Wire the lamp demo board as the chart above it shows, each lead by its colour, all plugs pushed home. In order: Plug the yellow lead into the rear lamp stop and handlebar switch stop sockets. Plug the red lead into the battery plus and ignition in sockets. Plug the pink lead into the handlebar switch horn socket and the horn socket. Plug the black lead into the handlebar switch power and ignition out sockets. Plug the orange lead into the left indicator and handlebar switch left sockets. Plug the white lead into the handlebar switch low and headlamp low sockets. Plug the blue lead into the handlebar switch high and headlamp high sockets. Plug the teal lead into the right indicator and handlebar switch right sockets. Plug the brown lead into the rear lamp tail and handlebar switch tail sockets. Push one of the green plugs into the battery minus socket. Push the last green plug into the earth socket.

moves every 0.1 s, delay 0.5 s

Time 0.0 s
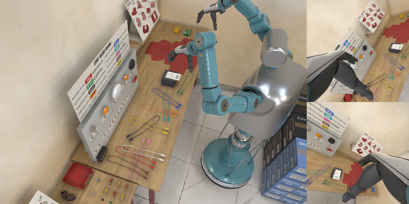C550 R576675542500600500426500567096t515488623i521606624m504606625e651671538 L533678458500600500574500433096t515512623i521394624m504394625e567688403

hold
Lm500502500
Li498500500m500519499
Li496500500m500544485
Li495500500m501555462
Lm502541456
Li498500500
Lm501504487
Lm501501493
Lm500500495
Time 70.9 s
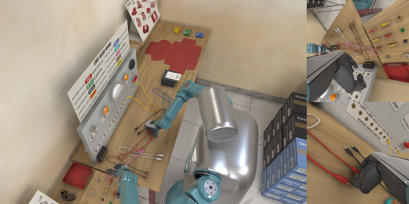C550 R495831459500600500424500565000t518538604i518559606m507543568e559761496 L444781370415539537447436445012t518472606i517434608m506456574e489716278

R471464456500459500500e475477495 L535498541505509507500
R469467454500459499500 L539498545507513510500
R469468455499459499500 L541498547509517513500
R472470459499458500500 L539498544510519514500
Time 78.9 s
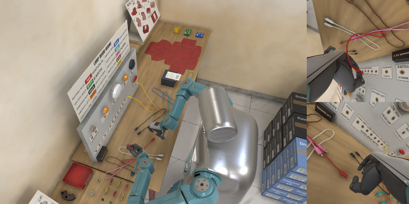C550 R502821448500600500419500558012t518528606i517566608m507544574e557758496 L464793411422500563456429445002t518465606i519444608m507454562e482750302

R500515499
R500508500
hold
L499500500
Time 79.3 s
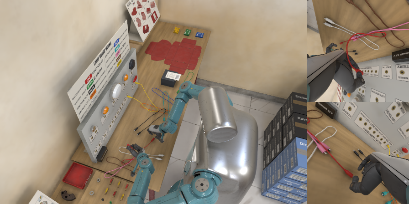C550 R501829445500600500420500561012t518528606i517566608m507544574e555764492 L464793411422500563456429445002t518465606i519444608m507454562e482750302

Ri500500501
Rt500502500i500498501
Rt500505500i500496501
hold
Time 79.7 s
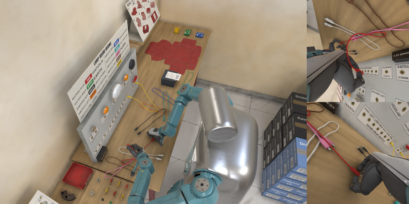C550 R500834445500600500421500561012t517528606i518566607m507544574e554765491 L464793411422500563456429445002t518465606i519444608m507454562e482750302

Ri500496501
Ri500496501
Rt500501500i500496500
Rt500502500i500496500
Rt500503500i500496500
Rt500503500i500496501
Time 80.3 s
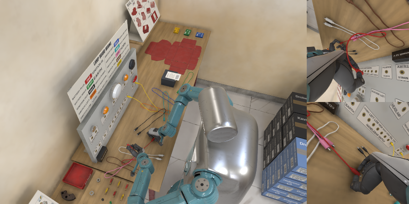C550 R500834445500600500421500561007t517532606i518563607m507544574e554765491 L463793411422500563456429445002t518465606i519444608m507454562e482750302

Rt500501499i500498499
Rt501507496i501493496m500500497
Rt502512493i503489493
R501501500t502513492i502488493m500500497
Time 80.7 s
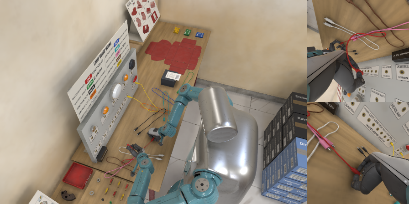C550 R500834445500600500421500561003t517534606i518559607m507544574e554765491 L463793410422500563456429445002t518465606i519444608m507454562e482750302

R501493500t502514493i502487494m500500497
R500483500m500500497
R497471499500495500500m500500497
R492462498500488500500i503487492m500500497e496478512 L498501499500499500500
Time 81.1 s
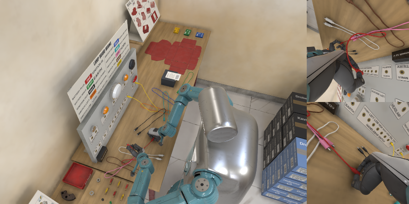C550 R500834445500600500421500561000t517535605i519557606m507544573e555765491 L463793410422500563456429445002t518465606i519444608m507454562e482750302

R480457495500477500500e493468515 L489506497499496499500
R467457491500466500500i503487492m500500497e491463514 L477512494499493499500
R457462487500461499500e488464509 L465517492499490499500
R452467486500459499500m500500497e484467502 L457521490499487498500
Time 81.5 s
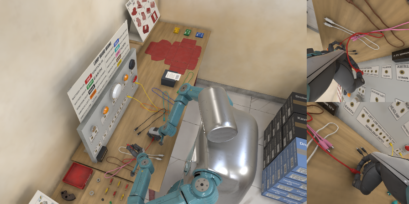C550 R500830444500600500420500560000t517537605i518557607m507544569e554762492 L463793411422500563456429445002t518465606i519444608m507454562e482750302

R454472486499459500500e482468498 L451522490499486498500
R459476488499460500500e482472495 L449522492499486498500i502510494m500501501
R468481491499467501500t503513493m500501499e484479493 L451517496499487498500t501490495i503512492
R477486493498476501500 L455511501499489498500t501488494i503514491
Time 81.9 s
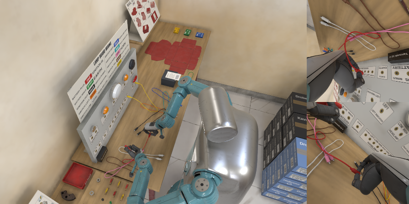C550 R490812442500600500403500525000t517536605i519557607m507544565e550748497 L456796409418501557459429442002t518465606i519444608m507454562e482751302

R488493496499487501500 L465505505499493499500t501486493i503515490
R495498499 L475501506t501484491i504517488
L487500504t502482490i504518487
Lt501486493i503515490m500500499
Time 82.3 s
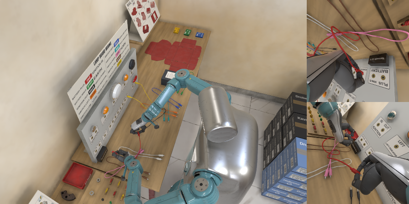C550 R471800436501600501406501467000t517536605i519557607m507544563e542736495 L435806404408504539470429436001t518465606i518444608m507455562e482755308

Lt501490495i502512492m500499498
Lt501493497i502509494m500499499
L500500500
L497501502500501500500i499509494m500500501
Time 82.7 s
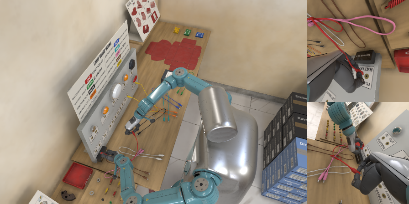C550 R467798435500600500412500452000t518536605i519557607m507545563e541734494 L421808406405505531474429434001t518465606i519444608m507455563e481754316

L494501503500502500500
L493501504500502500500
L494500503
L495500503500501500500
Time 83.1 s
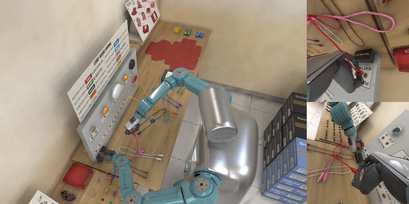C550 R467798434500600500412500452000t518536605i519557607m507545563e541735494 L421808406405505532474429434001t517465606i521444608m507454561e481754316

L495500501
L496500501
L496500501
L495500501
